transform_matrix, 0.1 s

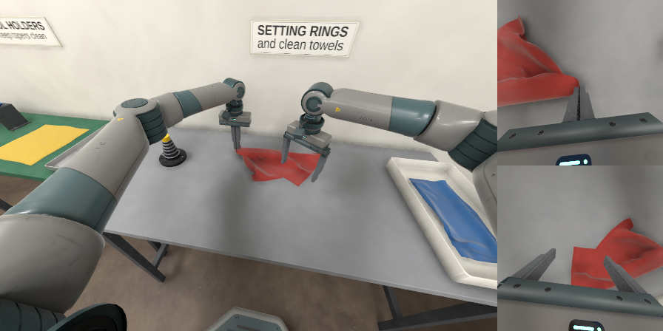R 625 -79 903, 0 0 -100, 58 82 0, 121. L 782 194 854, 0 0 -100, -1 100 0, 3. Base. Camera 139 15 1350, 72 14 -68, 18 -98 0
right matrix: -0.818 0.575 0.005 0.625 0.576 0.818 0.000 -0.079 -0.004 0.003 -1.000 0.903; gripper: 0.121
left matrix: -1.000 -0.015 0.001 0.782 -0.015 1.000 -0.002 0.194 -0.001 -0.002 -1.000 0.854; gripper: 0.003
base: 0.000 0.000 0.000

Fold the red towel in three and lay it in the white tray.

right matrix: -0.815 0.579 0.004 0.625 0.579 0.815 0.000 -0.079 -0.003 0.002 -1.000 0.889; gripper: 0.081
left gripper: 0.004
